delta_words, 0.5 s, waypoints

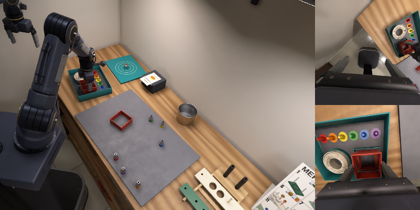R -311 861 916, -10 99 4, 48 8 -88, 78. L -596 637 942, 0 100 0, 99 0 -11, 110. Base. Camera 1791, 9 73 68, 99 -12 0

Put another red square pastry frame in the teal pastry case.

R left 6 down 11 away 1 tipnear 1 tipright 4 close 4 B500500500
